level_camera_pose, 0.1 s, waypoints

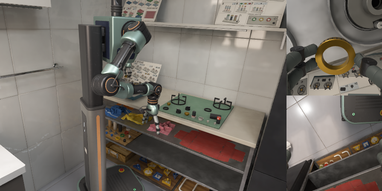R 75 577 1055, 1 100 0, -50 0 86, 126, tips 0 -75 146, 12 74 147, -12 74 147. L -136 516 1980, 1 100 0, -51 0 86, 52, tips 0 37 145, 12 -32 146, -12 -32 146. Base. Camera 1446, 2 34 94, 100 -5 0
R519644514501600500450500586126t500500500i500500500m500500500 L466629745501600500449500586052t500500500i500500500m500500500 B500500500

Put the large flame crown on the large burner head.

R519645513500600500450500586126 L467628745500600500449500586037t500487498i500511497m500510498 B489511519
